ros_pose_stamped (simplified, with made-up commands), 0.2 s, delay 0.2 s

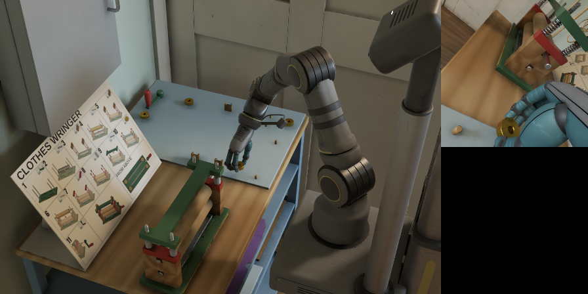R 371 -139 52, 1 0 -100, 34 94 1, 22, tips 13 21 104, 17 55 105, 3 56 105. Base. Camera -86 1102 1249, 29 -70 -65, -93 -38 -1
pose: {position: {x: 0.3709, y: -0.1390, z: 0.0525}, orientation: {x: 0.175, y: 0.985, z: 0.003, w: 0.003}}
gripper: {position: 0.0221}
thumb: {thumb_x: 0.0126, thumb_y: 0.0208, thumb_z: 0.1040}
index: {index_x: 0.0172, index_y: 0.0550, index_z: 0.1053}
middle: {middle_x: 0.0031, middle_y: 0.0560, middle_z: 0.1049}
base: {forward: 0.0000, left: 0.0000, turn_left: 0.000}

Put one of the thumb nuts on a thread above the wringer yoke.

pose: {position: {x: 0.4095, y: -0.0785, z: 0.1537}, orientation: {x: 0.070, y: 0.997, z: 0.013, w: 0.044}}
gripper: {position: 0.0076}
thumb: {thumb_x: 0.0139, thumb_y: 0.0364, thumb_z: 0.0995}
index: {index_x: 0.0167, index_y: 0.0434, index_z: 0.1016}
middle: {middle_x: 0.0034, middle_y: 0.0506, middle_z: 0.1031}
base: {forward: 0.0000, left: 0.0001, turn_left: 0.000}
